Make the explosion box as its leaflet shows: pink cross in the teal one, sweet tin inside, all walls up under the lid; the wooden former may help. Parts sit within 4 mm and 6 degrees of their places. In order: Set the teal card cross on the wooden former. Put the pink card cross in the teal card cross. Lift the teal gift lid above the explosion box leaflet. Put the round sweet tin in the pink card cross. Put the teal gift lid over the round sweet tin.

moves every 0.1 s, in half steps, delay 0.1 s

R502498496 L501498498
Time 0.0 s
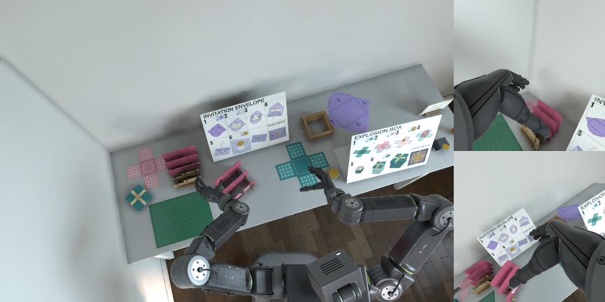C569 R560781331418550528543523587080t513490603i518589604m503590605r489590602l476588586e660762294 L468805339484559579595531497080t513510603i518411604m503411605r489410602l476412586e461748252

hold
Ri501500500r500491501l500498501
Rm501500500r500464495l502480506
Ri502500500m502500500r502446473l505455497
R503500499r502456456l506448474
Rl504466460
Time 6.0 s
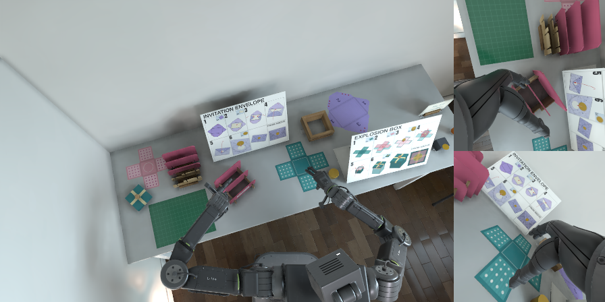C569 R584861353484594530456466583080t513489603i520589604m505590605r491533556l482533550e662853282 L491839346554529579513404527080t513511603i520411604m505411605r491466556l482467551e440792250

L624470597494454307500e514698545
L603456612487448306500e538692559
L579458624477444311500e562684569
L561478629463444318500e587676577
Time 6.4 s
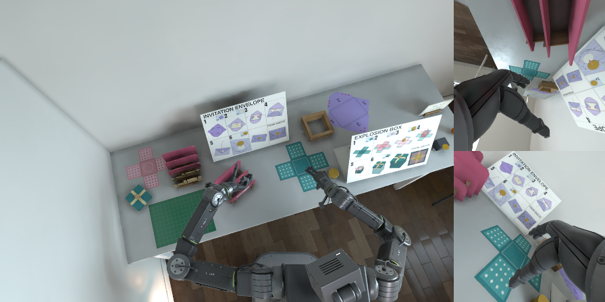C569 R584861353484594530456466583080t513489603i520589604m505590605r491533556l482533550e662853281 L506832362537486592423440522080t513511603i520411604m505411605r491466556l482467551e444823259

L559508630446448326500e609662582
L570542624433454338500e627644585
L595572611421464352500e639622583
L627592591414476369500e646598580
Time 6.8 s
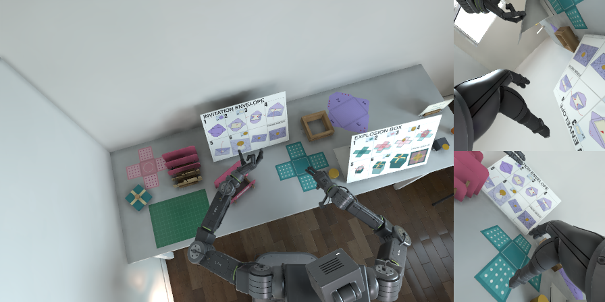C569 R584861353484594530456466583080t513489603i520589604m505590605r491533556l482533550e662853281 L515837385500502600406535499080t513511603i520411604m505411605r491466556l482467551e463848273

L658598568410488387500e649576575
L682594541410500404500e646554567
L697582517414510421500
L696566492421516435500
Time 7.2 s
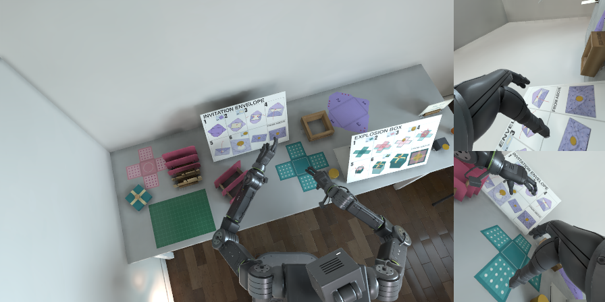C569 R585861353484594530456466583080t513489603i520589604m505590605r491533556l482533550e662853281 L547856394516553584445575463080t513511603i520411604m505411605r491466556l482467551e486859285

L682548478433520448500e608512538
L655532471445520460500e590506529
L623520471458518472500
L583508476471512481500
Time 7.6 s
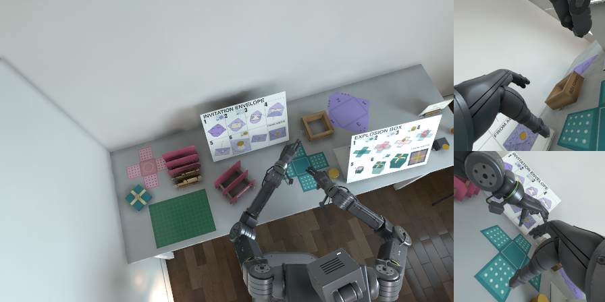C569 R585861353484594530456466583080t513489603i520589604m505590605r491533556l482533550e662853281 L571862391537568563457573447080t513511603i520411604m505411605r491466556l482467551e502860290

L546502482
L519500491493504495500
L504498495498502499500
hold
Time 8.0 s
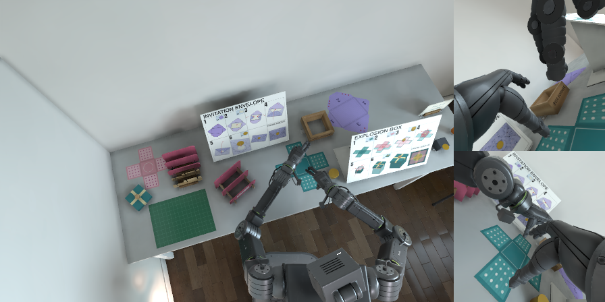C569 R585861353484594530456466583080t513489603i520589604m505590605r491533556l482533550e662853281 L577863389542571557459571443080t513511603i520411604m505411605r491466556l482467551e505860291

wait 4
L499498497
hold
L500498496
hold
hold
L499498497
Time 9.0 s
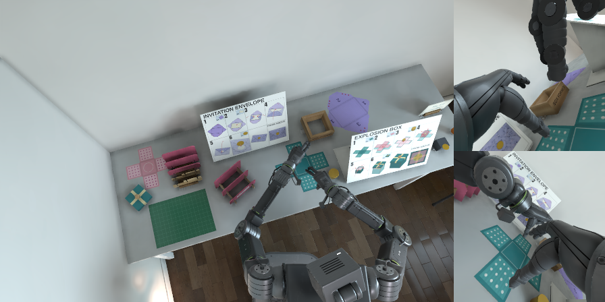C569 R585861353484594530456466583080t513489603i520589604m505590605r491533556l482533550e662853281 L577863388541571557458571443080t513511603i520411604m505411605r491466556l482467551e505860291

Ri500499501 Li500501501
R499502497t500505501i500492501m500495500 L499500497t500494501i500509501m500506500
R499506497i500493501 L499504497t500489501i500514501m500512500
R499510497i500496500m500495500 L499508497t500489501m500512500
R499510497t500505500i500502498m500495500 L499512497t500488500i500510499m500512500
